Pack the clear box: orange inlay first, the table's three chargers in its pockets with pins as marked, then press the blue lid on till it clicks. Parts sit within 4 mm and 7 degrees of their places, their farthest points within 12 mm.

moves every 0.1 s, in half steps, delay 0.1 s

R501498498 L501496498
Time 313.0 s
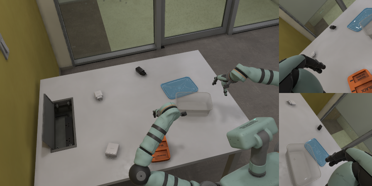C544 R597744507500600500457500590081t513490603i518589604m503590605e679715470 L514753459500600500543500410081t513510603i518411604m503410605e487743383

B502502505
B506509518
B512517535
B517524550
B520530560
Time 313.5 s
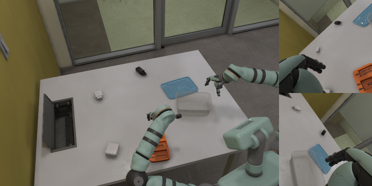C544 R577744505500600500448500586081t513490603i518589604m503590605e660715477 L499752450500600500552500414081t513510603i518411604m503410605e478743371

B521532564
B520531563
R511492495 B518527556
B514521544
B509514528
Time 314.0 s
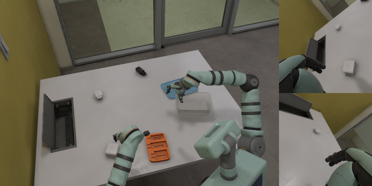C544 R531743494501600500432500573081t513490603i518589604m503590605e625715484 L466753424501600500568500427081t513510603i518411604m503410605e465743346

B504506512
hold
hold
hold
hold
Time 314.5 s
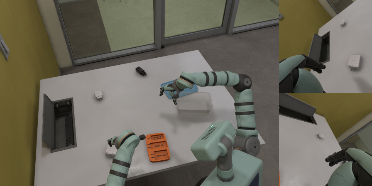C544 R526743492500600500429500571081t513490603i518589604m503590605e615715484 L463752420500600500571500429081t513510603i518411604m503410605e462743339

hold
R500504500498504501500
R503510503496512501500
R502520508492520500500
R498528509490526501500
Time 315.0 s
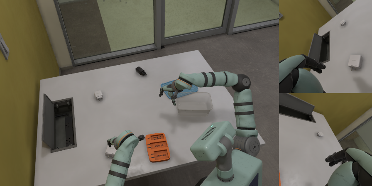C544 R524745492500600498434502575081t513490603i518589604m503590605e614715485 L462753420500600500571500429081t513510603i518411604m503410605e462743339

R494534510488530501500
R494538510487534499500
R495538512487534499500
R494536510487534499500 L504496499
R496534509487536499500
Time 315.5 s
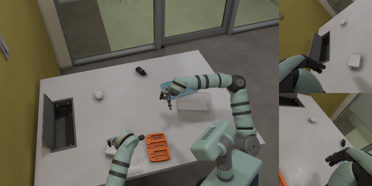C544 R522756495498599486459512591081t513490603i518589604m503590605e609717486 L462753420500600500571500429081t513510603i518411604m503410605e462743339

R496534507487536499500
R496534507487536499500
R495532505489536499500
R495530505489536497500
R495530503489534497500
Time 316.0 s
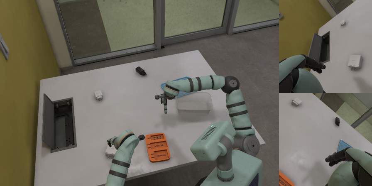C544 R520766497492597476493524597081t513490603i518589604m503590605e602719487 L462752420500600500571500429081t513510603i518411604m503410605e462743339

R495528503489534499500
R494526502489536497500
R494524502489536497500
R494524500490536494500
R493520498490536494500
